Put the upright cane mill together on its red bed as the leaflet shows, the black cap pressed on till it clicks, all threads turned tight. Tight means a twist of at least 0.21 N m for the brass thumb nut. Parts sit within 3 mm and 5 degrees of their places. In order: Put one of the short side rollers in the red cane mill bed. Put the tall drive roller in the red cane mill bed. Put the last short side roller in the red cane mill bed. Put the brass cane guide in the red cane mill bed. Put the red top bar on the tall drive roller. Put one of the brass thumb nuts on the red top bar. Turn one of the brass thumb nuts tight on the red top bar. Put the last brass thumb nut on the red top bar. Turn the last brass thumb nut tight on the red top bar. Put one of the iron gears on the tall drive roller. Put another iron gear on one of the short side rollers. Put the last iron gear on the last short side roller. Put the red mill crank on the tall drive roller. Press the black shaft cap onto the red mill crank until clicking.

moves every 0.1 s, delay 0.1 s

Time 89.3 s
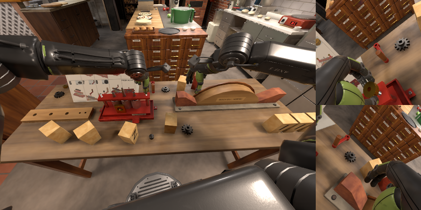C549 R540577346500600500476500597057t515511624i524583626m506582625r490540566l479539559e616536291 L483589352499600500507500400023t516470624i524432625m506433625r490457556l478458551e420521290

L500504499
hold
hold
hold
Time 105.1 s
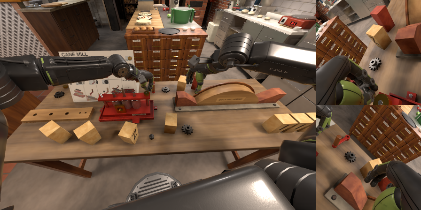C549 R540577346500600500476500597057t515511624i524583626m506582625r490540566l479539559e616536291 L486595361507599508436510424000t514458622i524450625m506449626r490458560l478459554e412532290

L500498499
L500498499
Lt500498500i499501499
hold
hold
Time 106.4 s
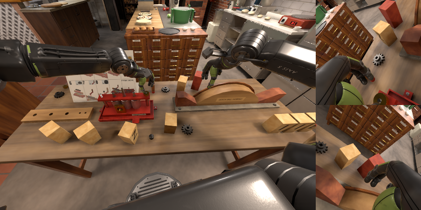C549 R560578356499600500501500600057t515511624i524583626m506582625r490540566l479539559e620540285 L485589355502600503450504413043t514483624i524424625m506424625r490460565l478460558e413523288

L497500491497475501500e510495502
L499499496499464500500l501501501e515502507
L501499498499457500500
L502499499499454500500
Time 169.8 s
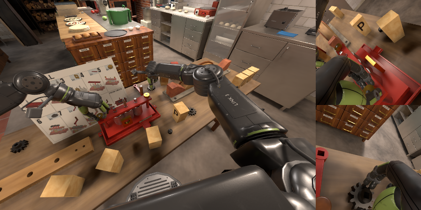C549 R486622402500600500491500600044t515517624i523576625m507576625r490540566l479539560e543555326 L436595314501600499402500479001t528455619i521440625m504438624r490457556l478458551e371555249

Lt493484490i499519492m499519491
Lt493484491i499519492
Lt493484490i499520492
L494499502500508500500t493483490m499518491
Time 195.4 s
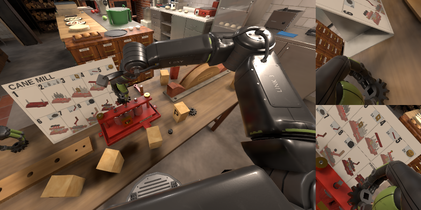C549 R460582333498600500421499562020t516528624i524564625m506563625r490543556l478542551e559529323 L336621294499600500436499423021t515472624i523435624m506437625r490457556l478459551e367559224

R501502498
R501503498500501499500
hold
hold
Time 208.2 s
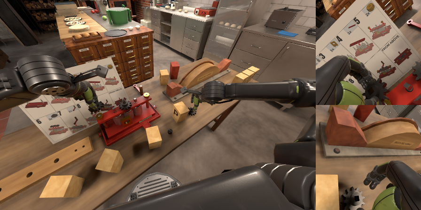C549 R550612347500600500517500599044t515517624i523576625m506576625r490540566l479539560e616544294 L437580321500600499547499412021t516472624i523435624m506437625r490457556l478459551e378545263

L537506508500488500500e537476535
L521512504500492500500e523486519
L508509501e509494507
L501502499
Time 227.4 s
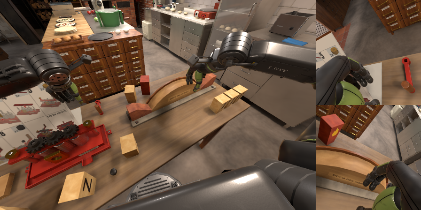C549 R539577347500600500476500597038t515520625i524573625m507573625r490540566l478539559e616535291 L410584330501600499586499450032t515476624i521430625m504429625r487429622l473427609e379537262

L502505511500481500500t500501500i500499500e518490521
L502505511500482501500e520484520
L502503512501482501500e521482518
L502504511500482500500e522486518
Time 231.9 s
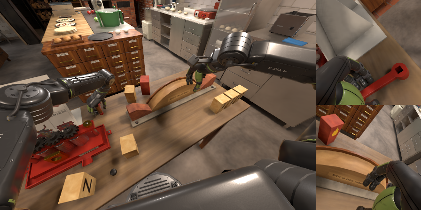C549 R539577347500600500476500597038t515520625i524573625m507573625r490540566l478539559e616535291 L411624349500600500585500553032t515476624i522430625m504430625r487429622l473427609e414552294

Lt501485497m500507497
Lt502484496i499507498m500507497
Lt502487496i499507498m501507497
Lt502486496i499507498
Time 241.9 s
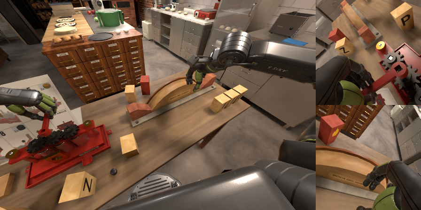C549 R539577347500600500476500597038t515520625i524573625m507573625r490540566l478539559e616535292 L391584306498600496411497455011t516462623i522436625m504437623r487429622l473427609e367542227

L501500498e500498498
L502500498e500499499
L502501499
L502500500
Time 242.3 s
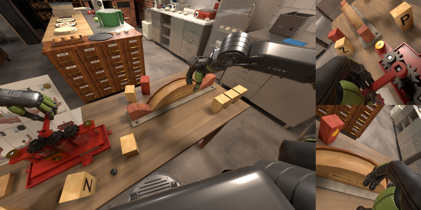C549 R539577347500600500476500597038t515520625i524573625m507573625r490540566l478539559e616535292 L391585305498600496411497455011t516462623i522436625m504437623r487429622l473427609e367542226

hold
hold
hold
L501499499
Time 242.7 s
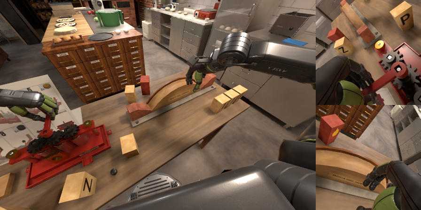C549 R539577347500600500476500597038t515520625i524573625m507573625r490540566l478539559e616535292 L392585305499600496411497455011t516462623i522436625m504437623r487429622l473427609e367542226

L500501499501500501500
L500501499501499501500
L500501498501499500500
L500501498
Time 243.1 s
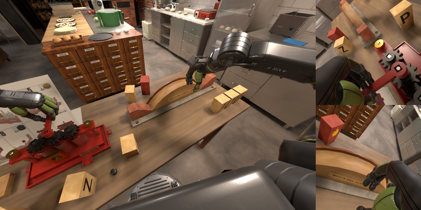C549 R539577347500600500476500597038t515520625i524573625m507573625r490540566l478539559e616535292 L392586306498600496411496454011t516462623i522436625m504437623r487429622l473427609e367542226

L500501498501500501500
L501500498501499501500
L501500498
L501501499501500500500
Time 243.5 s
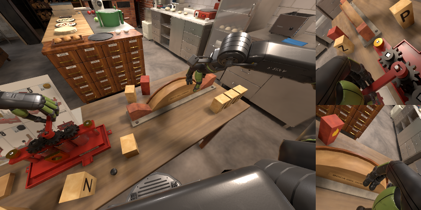C549 R539577347500600500476500597038t515520625i524573625m507573625r490540566l478539559e616535292 L391587305497600497412496453011t516462623i522436625m504437623r487429622l473427609e367543224

L501501499
L501500498501500501500
hold
hold
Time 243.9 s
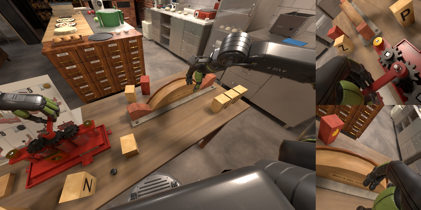C549 R539577347500600500476500597038t515520625i524573625m507573625r490540566l478539559e616535292 L391588305497600498412496453011t516462623i522436625m504437623r487429622l473427609e367543224

L501498499t500489497i500505499m500505498
Lt500496499i500502500m500502500
Lt500501500i500499500m500499500r500499500l500499500
Lt500503500i500497500m500497500r500496500l500496500
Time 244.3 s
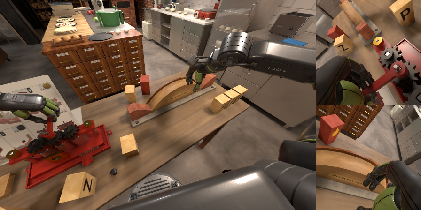C549 R539577347500600500476500597038t515520625i524573625m507573625r490540566l478539559e616535292 L391588305497600499412496453012t516463624i522435625m504436624r487429622l473427609e367543224

Lt500505500i500495500m500495500r500495500l500494500
Lm500496500r500499500l500499500
Lt500507500i499499500m500499500r500504500l500504500
Lt500507500m500501501l500506500
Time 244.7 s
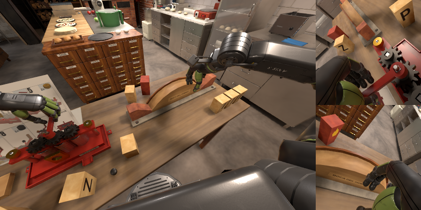C549 R539577347500600500476500597038t515520625i524573625m507573625r490540566l478539559e616535292 L391588305497600499412496453021t516467624i522431625m504431624r487425622l472422609e367543224

L500497499t499506500m500500501
L500485499
L501472499
L502464499t500501500
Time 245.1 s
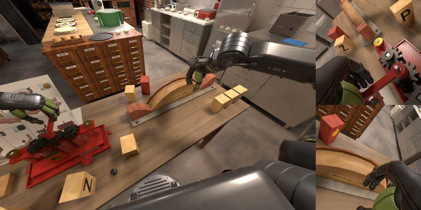C549 R539577347500600500476500597038t515520625i524573625m507573625r490540566l478539559e616535292 L391586305496600499412496453028t515474624i521431625m504432625r487430622l472428609e367543224

L502461500500499499500
L503470501500496499500
L505483502500492500500
L506492502500487500500e501495495
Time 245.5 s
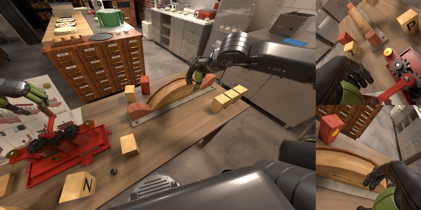C549 R539577347500600500476500597038t515520625i524573625m507573625r490540566l478539559e616535292 L392571305497600499413497451029t515475624i521431625m504431625r487430622l472428609e367540225

L508496503500483500500e500498491
L509498503501481500500
L509499504501481499500
L509499504501481499500
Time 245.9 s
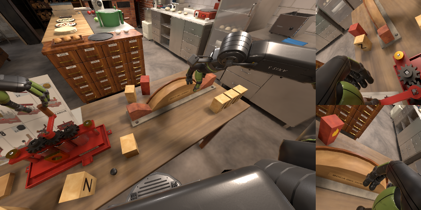C549 R539577347500600500476500597038t515520625i524573625m507573625r490540566l478539559e616535292 L395569307497600498427497432029t515475624i521431625m504431625r487430622l472428609e367539223

L509498504501481500500
L510498504501482500500
L510499504501482499500
L510499504501481499500
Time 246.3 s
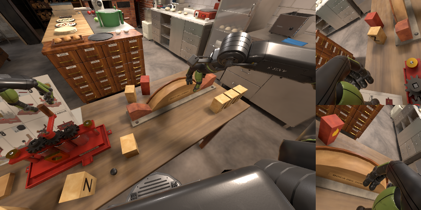C549 R539577347500600500476500597038t515520625i524573625m507573625r490540566l478539559e616535292 L399569309498600499449498414029t515475624i521431625m504431625r487430622l472428609e367540221

L509499504501481500500
L510499504500481500500
L510499504500481499500
L509498504501481499500e502491506
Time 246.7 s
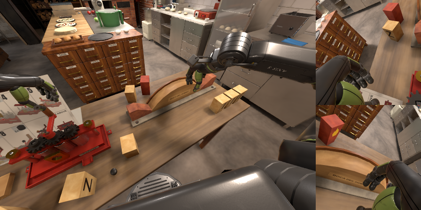C549 R539577347500600500476500597038t515520625i524573625m507573625r490540566l478539559e616535292 L403570311499600499476499403029t515475624i521431625m504431625r487430622l472428609e367539222

L509499504501481500500e502488506
L509500503501482500500
L509501503500482499500
L508503503500484499500
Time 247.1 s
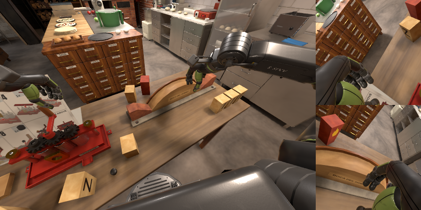C549 R539577347500600500476500597038t515520625i524573625m507573625r490540566l478539559e616535292 L406570313500600500505500400029t515475624i521431625m504431625r487430622l472428609e368534225

L507507503500487500500
L504515501500493500500
L502521500
L501515499
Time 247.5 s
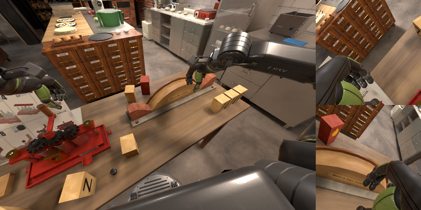C549 R539577347500600500476500597038t515520625i524573625m507573625r490540566l478539559e616535292 L409574315500600500523500403029t515475624i521431625m504431625r487430622l472428609e369532229

hold
hold
hold
L500488499
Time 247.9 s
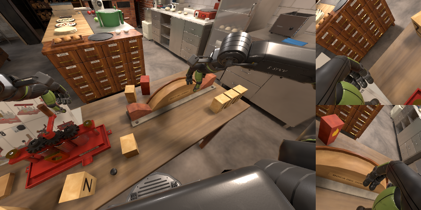C549 R539577347500600500476500597038t515520625i524573625m507573625r490540566l478539559e616535292 L409578315500600500523500403029t515475624i521431625m504431625r487430622l472428609e369533229

L500477499
L500472499e503489500
L500474499e503488499
L501484499
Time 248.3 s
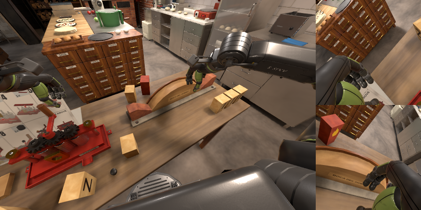C549 R539577347500600500476500597038t515520625i524573625m507573625r490540566l478539559e616535292 L409569315500600500523500403029t515475624i521431625m504431625r487430622l472428609e369531229

hold
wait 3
L500499499
L499499499
hold
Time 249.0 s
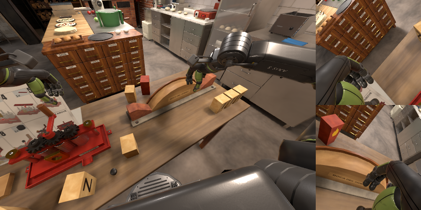C549 R539577347500600500476500597038t515520625i524573625m507573625r490540566l478539559e616535292 L409566315500600500523500403029t515475624i521431625m504431625r487430622l472428609e370529229

hold
hold
B498502500
B491508499
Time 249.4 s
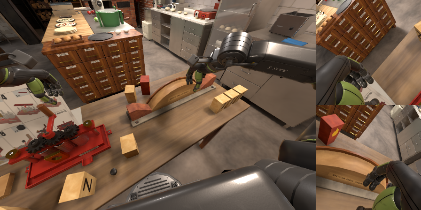C549 R539577347500600500476500597038t515520625i524573625m507573625r490540566l478539559e616535292 L409566315500600500523500403029t515475624i521431625m504431625r487430622l472428609e370529229

B481517497
B471526496
B463534496
L497499496 B458538495
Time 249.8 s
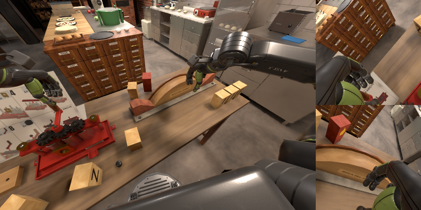C549 R539577346500600500476500597038t515520625i524573625m507573625r490540566l478539559e616535292 L408566314500600500523500403029t515475624i521431625m504431625r487430622l472428609e370529229

B455541494
B455541494
B457539495
B460535495
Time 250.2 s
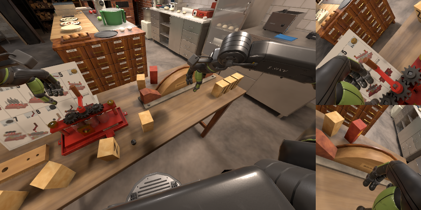C549 R539577347500600500476500597038t515520625i524573625m507573625r490540566l478539559e618535295 L409566315500600500523500403029t515475624i521431625m504431625r487430622l472428609e372529232

B466530496
B475523497
B485514498
B494505499
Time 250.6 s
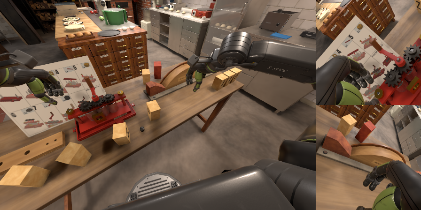C549 R540576348500600501476499597038t515520625i524573625m507573625r490540566l478539559e617535295 L409566315500600501523500403029t515475624i521431625m504431625r487430622l472428609e371529232

hold
hold
hold
hold
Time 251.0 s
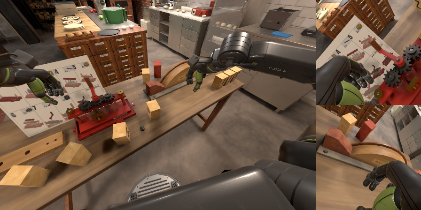C549 R539577347500600500476500597038t515520625i524573625m507573625r490540566l478539559e616535291 L409566315500600500523500403029t515475624i521431625m504431625r487430622l472428609e370529229

hold
hold
hold
hold
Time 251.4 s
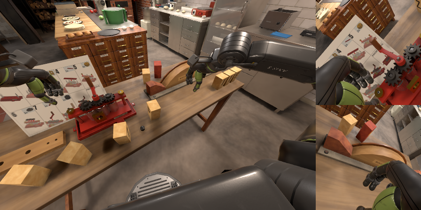C549 R539577347500600500476500597038t515520625i524573625m507573625r490540566l478539559e616535292 L409566315500600500523500403029t515475624i521431625m504431625r487430622l472428609e370529230

Li500499500
Lt500505501i500493501m500497501r500502499
Lt500516502i501481502m501487502r501515491l501506499
Lt500528501i502474501m502474502r502529472l505522488
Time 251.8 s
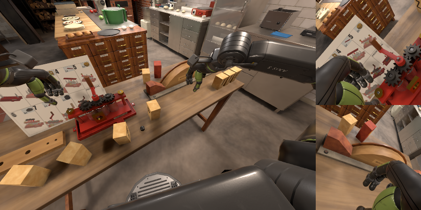C549 R539577347500600500476500597038t515520625i524573625m507573625r490540566l478539559e616535292 L409566315500600500523500403035t515478625i521427626m504429625r487431621l472428609e370529229

Lt500530498i502476499m502469500r502526457l507533466
Lt500521497i501482497m502476498r502513457l504524457
Ll500508466
Ll500500486
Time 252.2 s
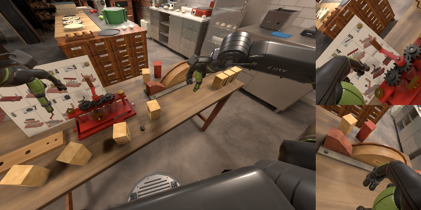C549 R539577347500600500476500597038t515520625i524573625m507573625r490540566l478539559e616535292 L409566315500600500523500403096t515510624i523397625m506396626r490461572l479462570e370529229

Lr500499497l501500495
L503500499t500494501i500508501m500507500l501500497
L514504499t500489501i500511501m500512500
L527509500500499500500t500485501i500513500m500512500
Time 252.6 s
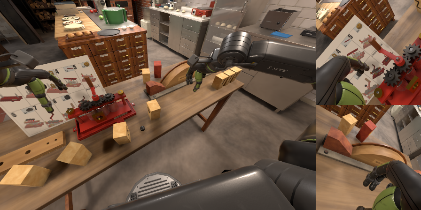C549 R539577347500600500476500597038t515520625i524573625m507573625r490540566l478539559e616535292 L410567315500600500523500403094t515508624i523400626m506398625r490459567l479461560e370529230

L539513501t500488500i501511500m500512500
L547517501500498500500t500489500i501511500m500512500e514481532
L551518501t500487500i500512500m500512500e519479538
L551518500500498499500t500487500i500511500m500512500e523481542
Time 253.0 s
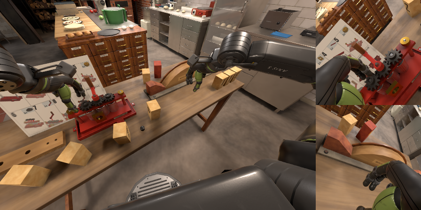C549 R539577347500600500476500597038t515520625i524573625m507573625r490540566l478539559e616535292 L427573316500600500526500403062t515492624i524416626m506414625r490459567l479461559e374523240

L551518500t500498500i499500500m500501500r500500499e529483545
L551519500500499500500t500493499i500503499m500504499r500500498l500499499
L551518500500498500500t500497500i500504500m500504500r500501500l500499500
L551518500500498499500l500500501
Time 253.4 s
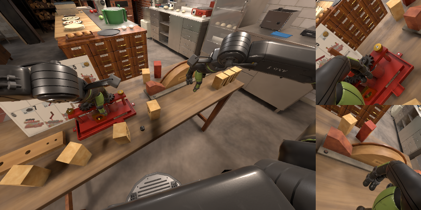C549 R539577347500600500476500597038t515520625i524573625m507573625r490540566l478539559e616535292 L449582316499600500528500404045t515482624i524422625m506421625r490459565l479461559e386515259

L550518500500498499500t500498500i500501500m500501500r500500501l500500501e545496542
L548520499t501490498i500504499m500504499r500499498l500500499e548499539
L544526499500498499500t500501500i500501500m500501500r500499500l501500500e547507536
L537533499t500503500i500499500e542514532
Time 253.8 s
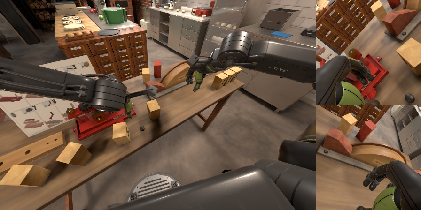C549 R539577347500600500476500597038t515520625i524573625m507573625r490540566l478539559e616535291 L470591317499600500531500405034t515476624i524427625m506426625r490459565l478461559e406514278

L523542499r500500501l500500501
L510545499i500499500
L501541499
L499530499e500533511
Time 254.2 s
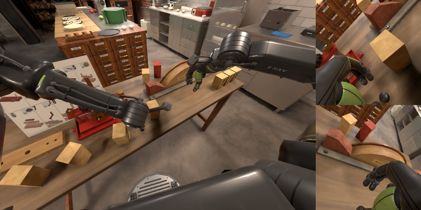C549 R539577347500600500476500597038t515520625i524573625m507573625r490540566l478539559e615535291 L479609317500600499532499405040t515481624i524425625m506426625r490459566l479461560e419523291

L499516498e497524506
Le499510502
hold
hold
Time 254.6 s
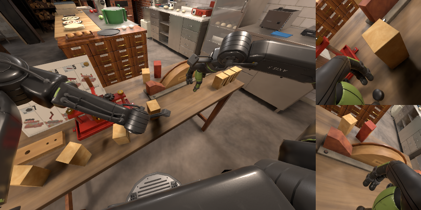C549 R539577347500600500476500597038t515520625i524573625m507573625r490540566l478539559e616535291 L479615317500600500532500405040t515481624i524426625m506426625r490459566l479461560e419532294

hold
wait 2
L498499499
hold
hold
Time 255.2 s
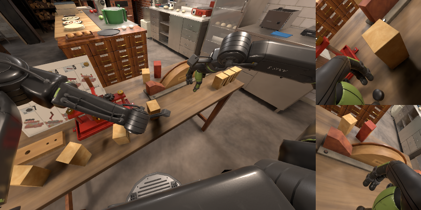C549 R539577347500600500476500597038t515520625i524573625m507573625r490540566l478539559e616535291 L479615317500600500532500405040t515481624i524426625m506426625r490459566l479461560e419532294

L499500499
L497508500
L496516500e497519503
L496521499e496529504
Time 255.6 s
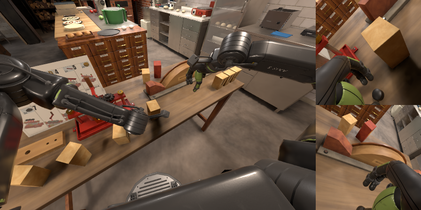C549 R539577347500600500476500597038t515520625i524573625m507573625r490540566l478539559e615535291 L478618317500600500532500405040t515481624i524426625m506426625r490459566l479461560e418533294

L498520499e495530503
L499512499e497520501
L499504499
hold
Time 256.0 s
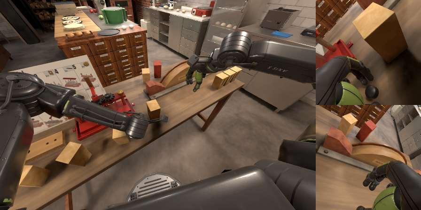C549 R539577347500600500476500597038t515520625i524573625m507573625r490540566l478539559e616535291 L478624317500600500532500405040t515481624i524426625m506426625r490459566l479461560e417544295

hold
Lt500495500i500504500m500505500
hold
Li500504500m500505500
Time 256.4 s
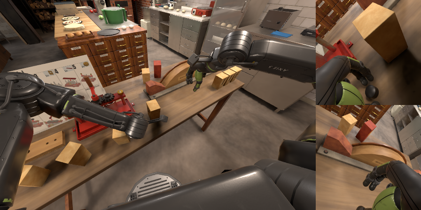C549 R539577347500600500476500597038t515520625i524573625m507573625r490540566l478539559e616535291 L478624317500600500532500405035t515479624i524428625m506428625r490459566l479461560e416544295

Lt500497500i500504500m500505500
Lt500497500i500504500m500505500
Li500504500m500505500
Lt500497500i500504500m500505500
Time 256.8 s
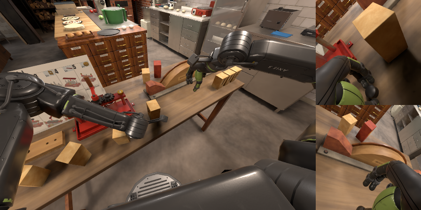C549 R539577347500600500476500597038t515520625i524573625m507573625r490540566l478539559e615535291 L478624317500600500532500405026t515474624i524433625m506435625r490459566l479461560e416544295

Lt500497500i500504500m500505500
Lt500497500i500504500m500505500
Lt500496500i500505500m500505500
Lt500501500i500505500m500500499
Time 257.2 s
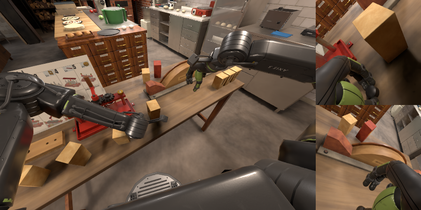C549 R539577347500600500476500597038t515520625i524573625m507573625r490540566l478539559e616535291 L478624317500600500532500405019t515473624i524437625m506440626r490459566l479461560e416544295

Lt500499500i500501500m500501499
Lt500492498i499502499m500504498r500500499l500500499
Lt501484496i499504498m499507498r500500497l501500497
Lt501486496
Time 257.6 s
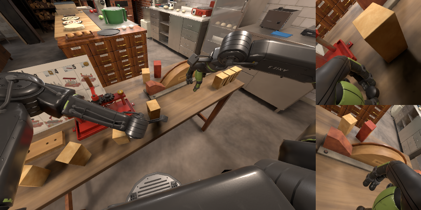C549 R539577347500600500476500597038t515520625i524573625m507573625r490540566l478539559e616535291 L478624317500600500532500405017t515472624i524439625m507441625r490459566l478461559e416544295

Li499506498r500500497l501500497
Lt501488497m500507497r500500497l501500498
Li499507498l500500498
Lr500500497l500500498
